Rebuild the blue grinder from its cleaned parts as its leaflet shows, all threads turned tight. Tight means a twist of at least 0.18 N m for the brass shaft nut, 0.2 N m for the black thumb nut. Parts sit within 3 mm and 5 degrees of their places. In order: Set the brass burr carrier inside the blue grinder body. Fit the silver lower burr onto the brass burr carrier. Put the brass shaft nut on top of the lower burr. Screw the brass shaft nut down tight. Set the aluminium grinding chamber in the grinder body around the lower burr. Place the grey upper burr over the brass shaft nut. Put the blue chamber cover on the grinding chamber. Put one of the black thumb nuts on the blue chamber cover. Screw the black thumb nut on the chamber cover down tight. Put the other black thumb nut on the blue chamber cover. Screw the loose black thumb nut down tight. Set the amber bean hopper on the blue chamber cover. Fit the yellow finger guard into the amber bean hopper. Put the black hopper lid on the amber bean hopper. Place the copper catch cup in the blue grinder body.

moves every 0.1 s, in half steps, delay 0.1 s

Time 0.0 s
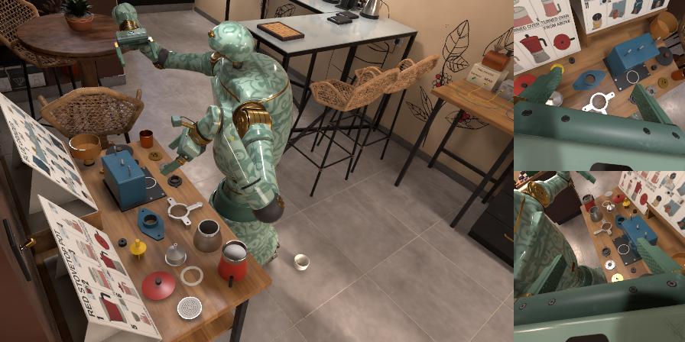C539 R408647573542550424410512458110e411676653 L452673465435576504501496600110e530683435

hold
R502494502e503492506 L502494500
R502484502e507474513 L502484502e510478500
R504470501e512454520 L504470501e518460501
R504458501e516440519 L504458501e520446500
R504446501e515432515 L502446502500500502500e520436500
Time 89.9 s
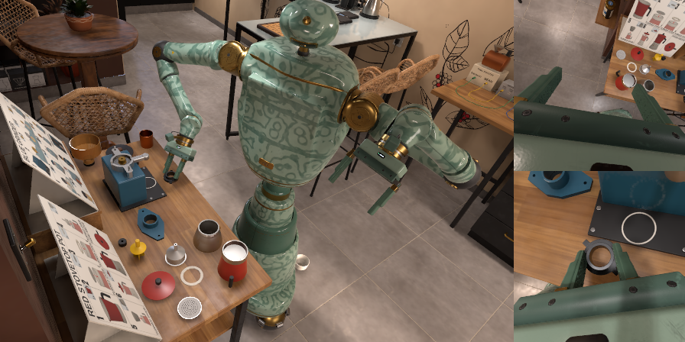C539 R443732514469579447414500551041e428642589 L569636403448576461437496577110e656635438

R469424434504554497500
R463418446504552499500
R458414461502550500500
R449410479500550500500
R442412493500548500500
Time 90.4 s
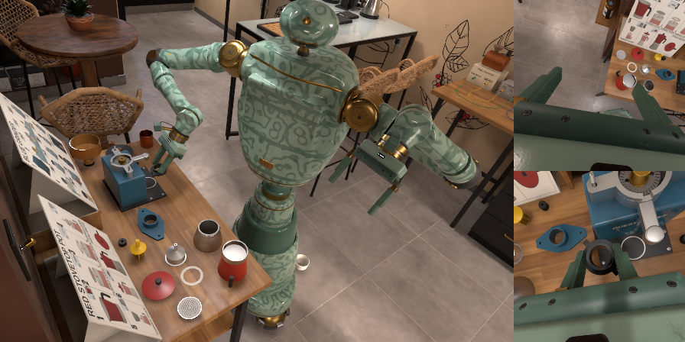C539 R434711501451581468446500584041e424645578 L569636403448576461437496577110e656635438

R429424503500546502500
R418442509499546504500
R407470513499544506500
R404492518500540508500
R418508517498532509500
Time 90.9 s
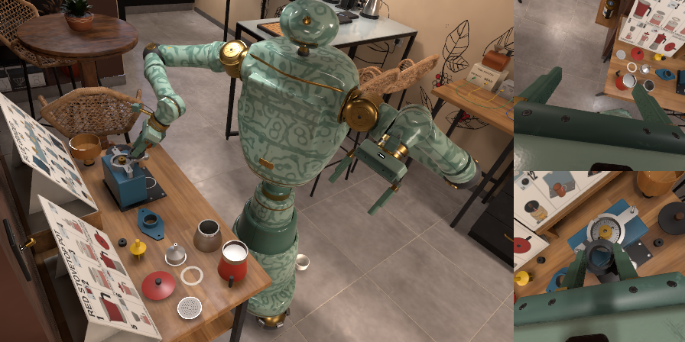C539 R413697502441580491484500599041e422640576 L569636403448576461437496577110e656635438

R440516515499524506500
R463518509499514504500e499500492
R484514503
R496508501500502502500
R500502502
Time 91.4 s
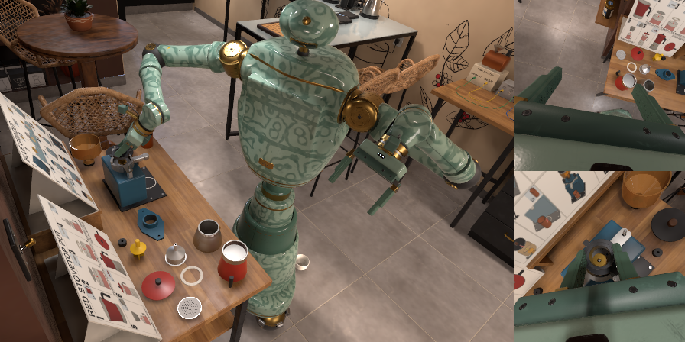C539 R402701505437578499499500600041e422640575 L569636403448576461437496577110e656635438

hold
hold
R502500498498498500500
R503502495498498498500
R505506495498498498500
R505510493
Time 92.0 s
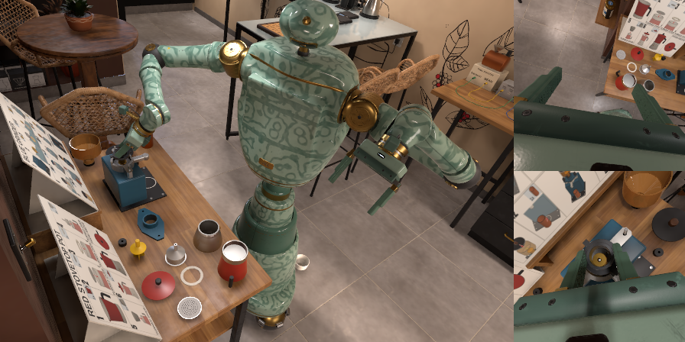C539 R402701504437578499499501600041e422640574 L569636403448576461437496577110e656635438

R501512496
R500512500
hold
hold
R502498500
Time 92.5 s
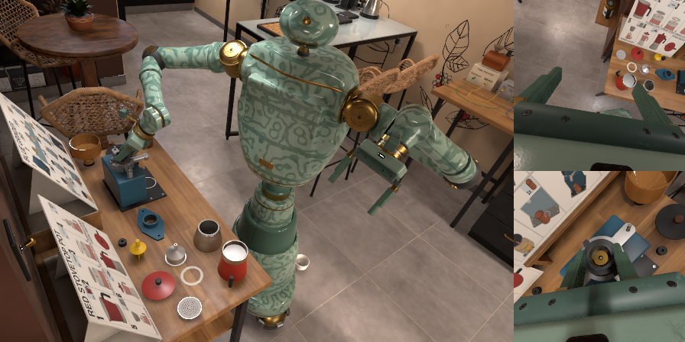C539 R402704504438578498498501600041e422642574 L569636403448576461437496577110e656635438

hold
hold
R500502500
R500504500
R502508500
R502508500
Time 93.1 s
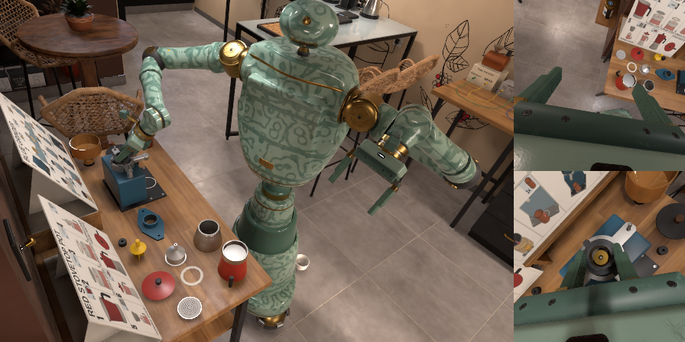C539 R403705503438578498498501600041e422642573 L569636403448576461437496577110e656635438

R500510500
R500510500
R500508502
R500504502
hold
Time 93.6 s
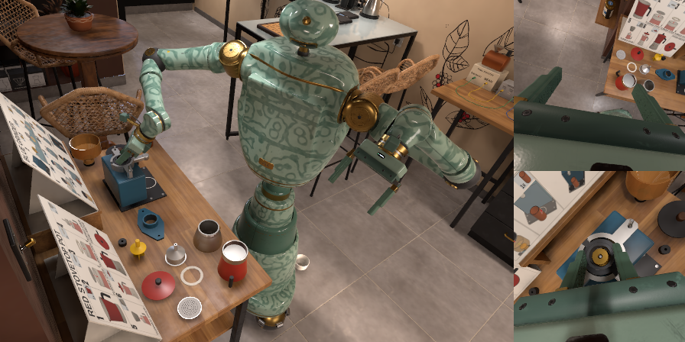C539 R403708503438578498498501600041e422643573 L569636403448576461437496577110e656635438

hold
R502502500500500498515
hold
R500500500
hold
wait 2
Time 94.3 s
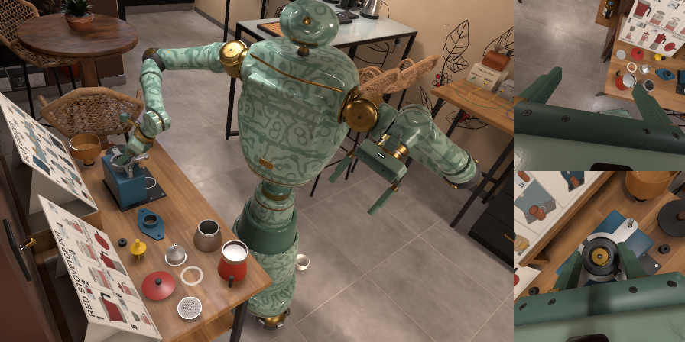C539 R403708503438579498498502600056e422643573 L569636403448576461437496577110e656635438

R500492500
R500482500
R502466500500496502500
R505454495500494502500
R513450483500488502500
R525454469500480502500
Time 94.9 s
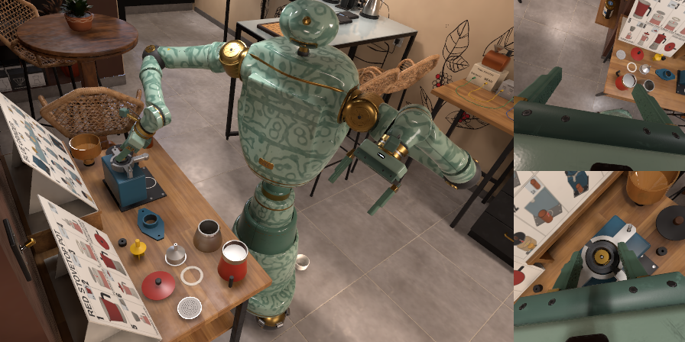C539 R403701503438578496496502600056e422641574 L569636403448576461437496577110e656635438

R543468447500472502500
R557484432500466502516
R563500425499464504500
R563516425499464504500
R559540434498464502500
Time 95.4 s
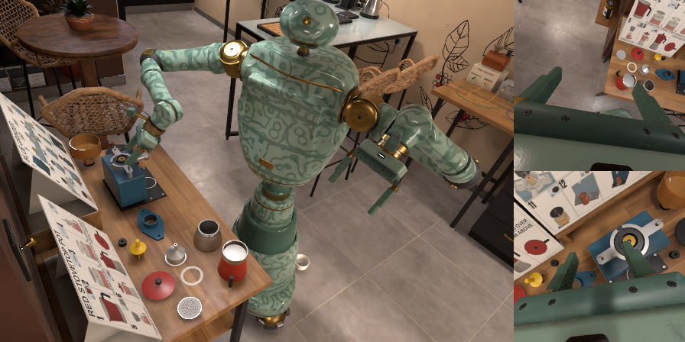C539 R415695489439576480471501596072e421644567 L569636403448576461437496577110e656635438

R549560444498466502500
R542578453498468502500e511536472
R537588460498470502500e512536475
R536592463498472502500e516538477
R534594465498472502500e518540478
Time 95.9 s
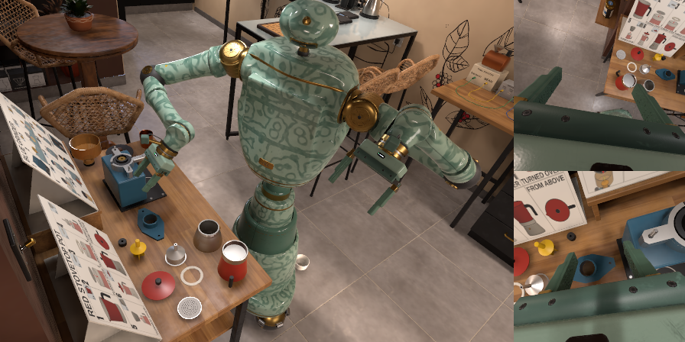C539 R428711474445575463444500583072e423654557 L569636403448576461437496577110e656635438

R527586472498476500500e517534481
R521576482498482500500
R512552490498488500500
R506534497
R502518502
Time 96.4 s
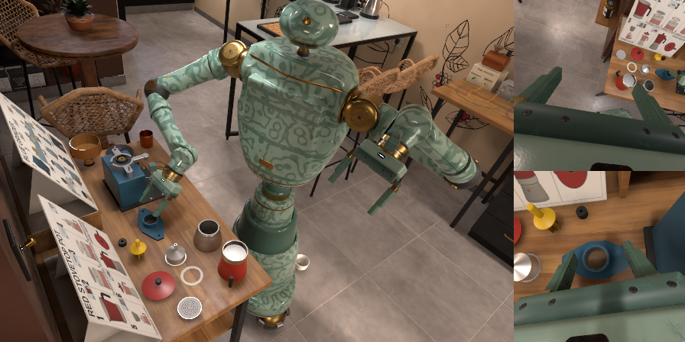C539 R434731467451573452430499571072e427663552 L569636403448576461437496577110e656635438

hold
hold
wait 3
R498498500
hold
R498500500
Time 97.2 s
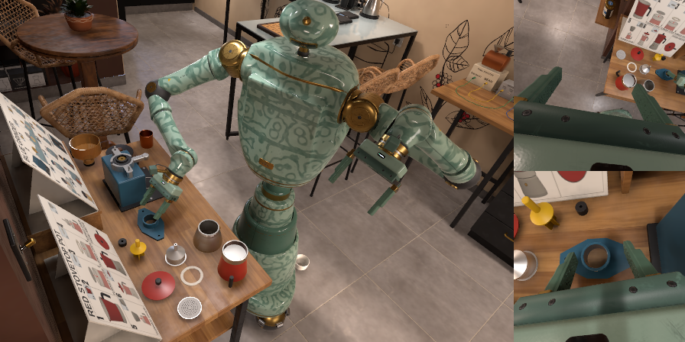C539 R434734467452573452429500570072e428664551 L569636403448576461437496577110e656635438

hold
hold
R503504495
R504512489
R505520485
R507526484
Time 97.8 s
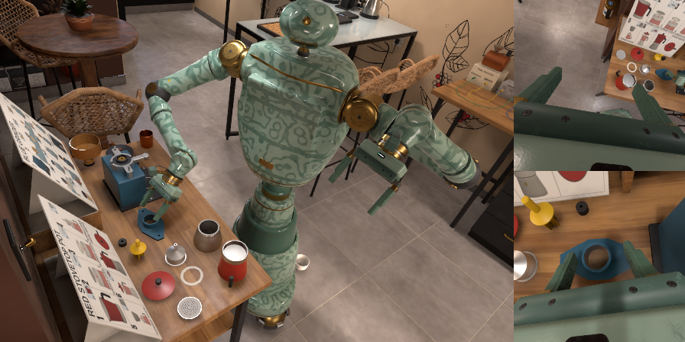C539 R434735466452573452429500571072e429665550 L569636403448576461437496577110e656635438

R504530491
R504530497
R500524502
R500516502
R500508500
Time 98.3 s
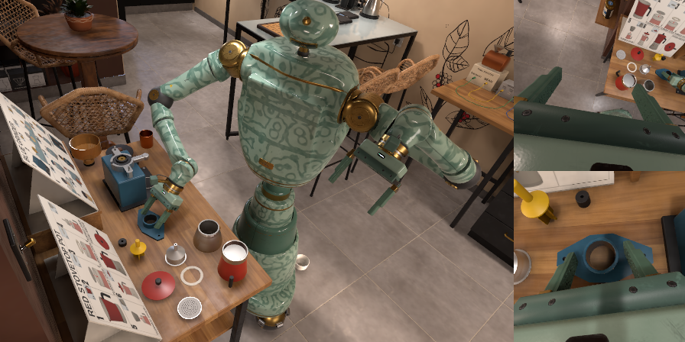C539 R435742463452573452429500571072e431668547 L569636403448576461437496577110e656635438

hold
hold
R500500502500500500475
hold
hold
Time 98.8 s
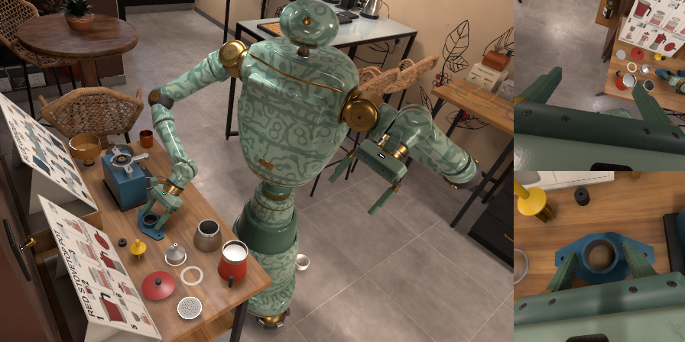C539 R436744463452573452429500571055e432669547 L569636403448576461437496577110e656635438

hold
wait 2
R500490500500500500490
R500480500
R498458500
R498438502
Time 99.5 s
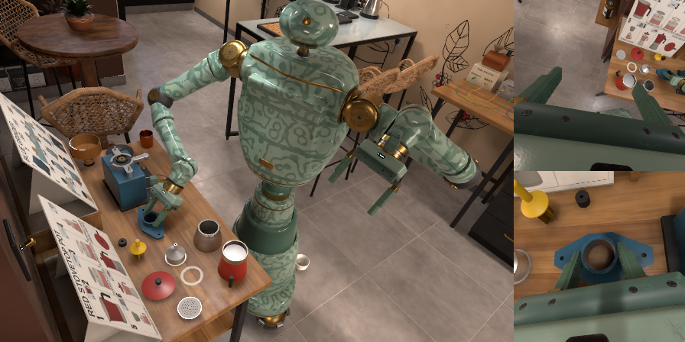C539 R436741463452573452429500571053e431668547 L569636403448576461437496577110e656635438

R496418503
R495404505
R491394508e473450517
R492388510
R490388510500502500500
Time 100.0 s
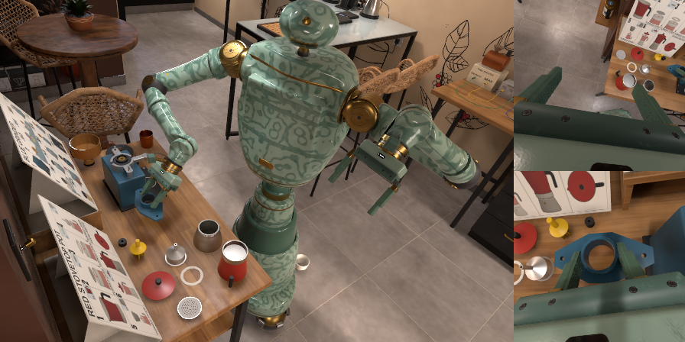C539 R434717465452573452429500570053e425659552 L569636403448576461437496577110e656635438

R488392512
R478410524
R467430539
R452456558
R439478575
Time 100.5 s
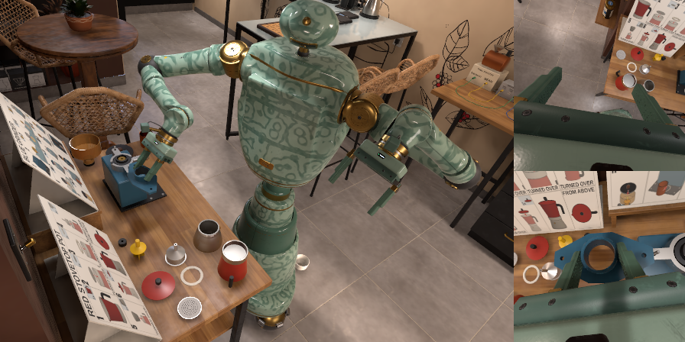C539 R428694472452573452429500571053e421646561 L569636403448576461437496577110e656635438

R432490584
R431496588
R433500586
R436500581498502500500
R447506567
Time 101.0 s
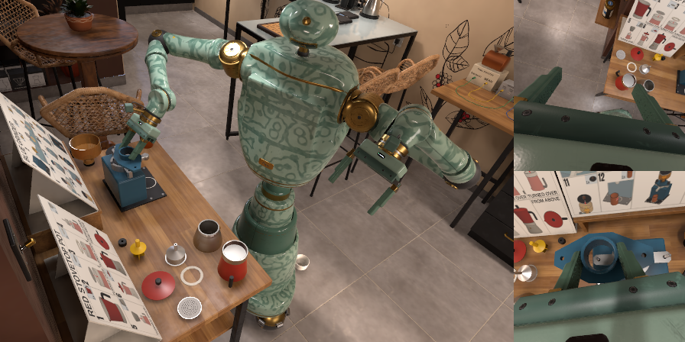C539 R410693494452573452429500571053e425631587 L569636403448576461437496577110e656635438

R461512552
R477514531
R490512514
R498508502
hold
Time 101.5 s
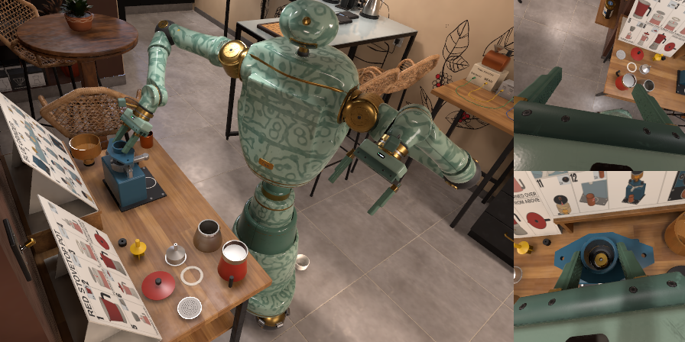C539 R403697504451573452430500571053e429625596 L569636403448576461437496577110e656635438

hold
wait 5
R502500498500498500500
R503504493502498502500
R503510493502498502500
R501514496
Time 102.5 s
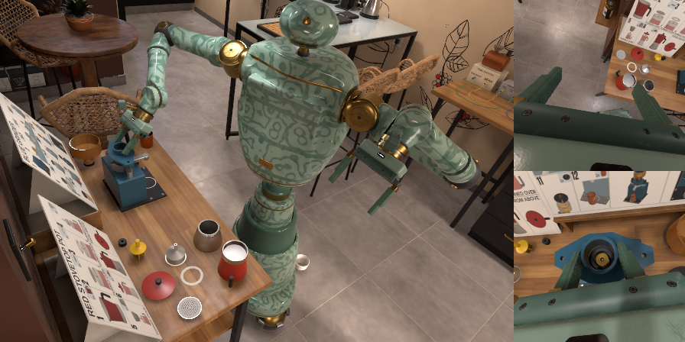C539 R403698502452573452429499570053e429626595 L569636403448576461437496577110e656635438

R502512500
R502508502
R502504502
hold
hold
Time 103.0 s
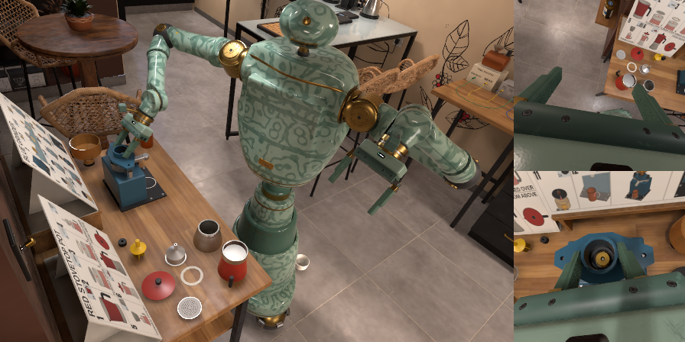C539 R403701502452573452429499570053e428627594 L569636403448576461437496577110e656635438

R500498500
hold
R500504500
R500512502
R500518502
R500518502
R500512500
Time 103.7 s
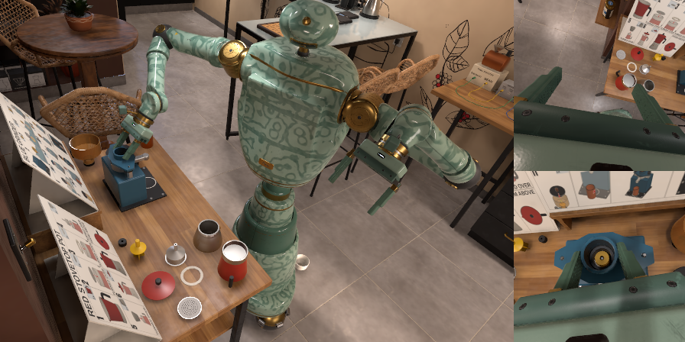C539 R403703502452573452429499570053e428628593 L569636403448576461437496577110e656635438

R500506500
hold
hold
R500502500502498502515
hold
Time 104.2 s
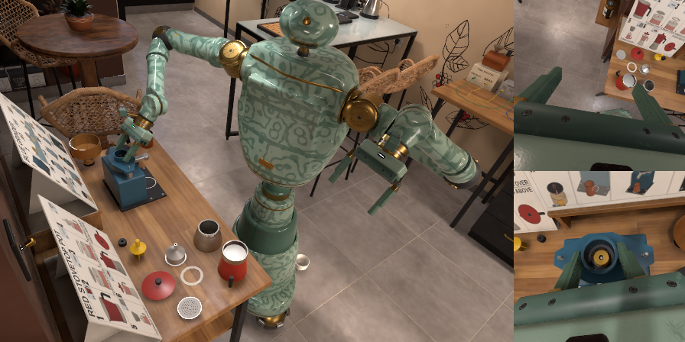C539 R403705502452573452429500570053e427629592 L569636403448576461437496577110e656635438

R500500500500500500500
hold
hold
hold
R500492502
R500482502
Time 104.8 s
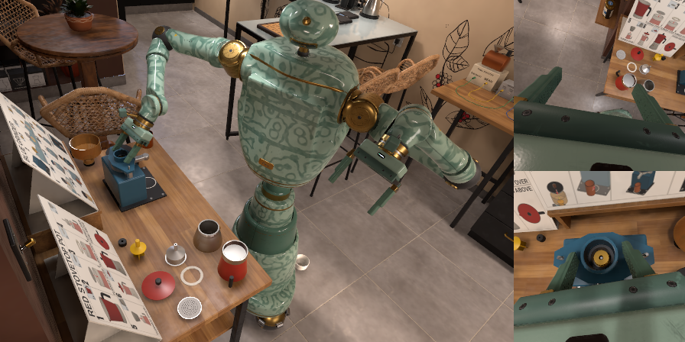C539 R403705502452573452428499570068e427629592 L569636403448576461437496577110e656635438

R500466502500502500500
R501452504502506500500
R497446515505516495500
R496446531508528490500
R494458554510544486500
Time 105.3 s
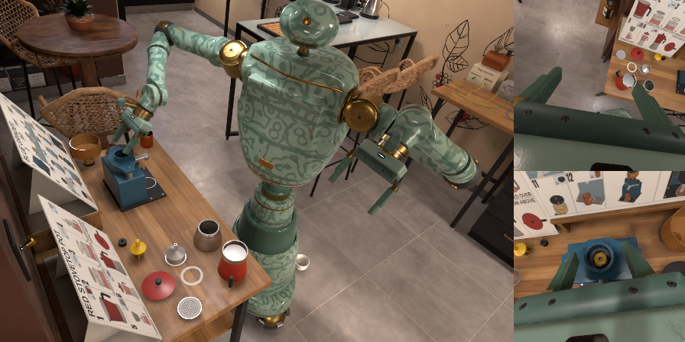C539 R403694505450576458435499576068e429625595 L569636403448576461437496577110e656635438

R493472572511556482476
R492488587510562478500
R493498595510564476500
R494502597507566474500e516488521
R495504594505566475500e519490525
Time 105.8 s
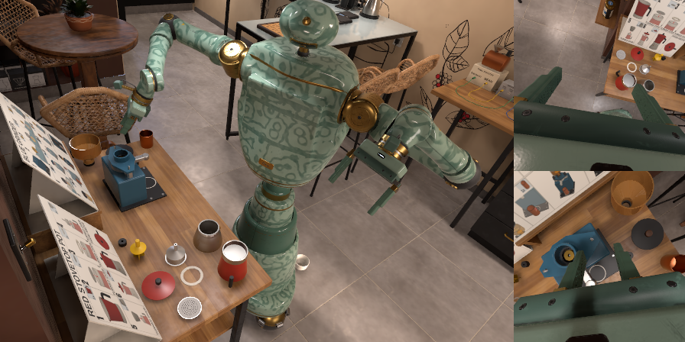C539 R401690526452587491480500598044e432620600 L569636403448576461437496577110e656635438

R498512586501566475500
R498524578498566476500
R501548559496564476500
R503572540492562477500
R504594524490560479500
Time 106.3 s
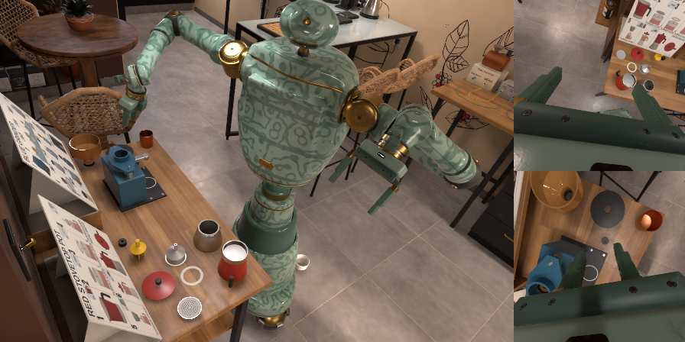C539 R401698545475596510538500593044e436618604 L569636403448576461437496577110e656635438

R504604511488560480500
R505610505485558483500
R505608503483556487500
R503600504486548490500
R502586502488536492500
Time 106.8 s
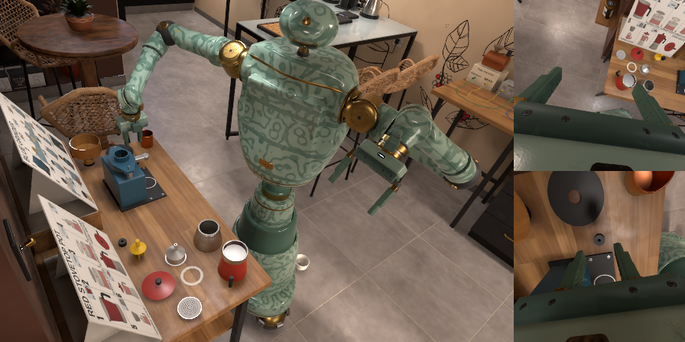C539 R402726547497600505580499560044e430625597 L569636403448576461437496577110e656635438

R502562502491522498500
R500540502494512499500
R500518500
R500506500500500500500
R500500500
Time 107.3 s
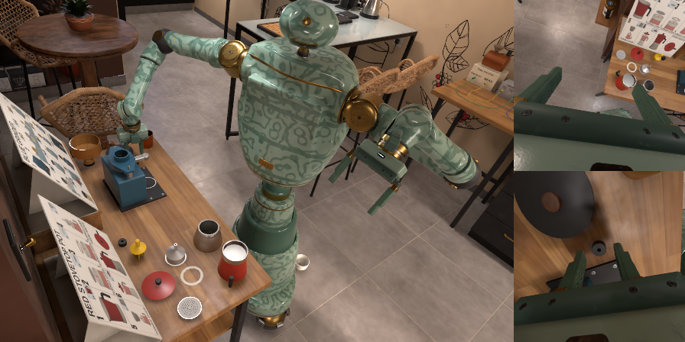C539 R402739547500600500588500547044e427632592 L569636403448576461437496577110e656635438

hold
R500500500
R501508496
R502518491
R502528489
R502534489
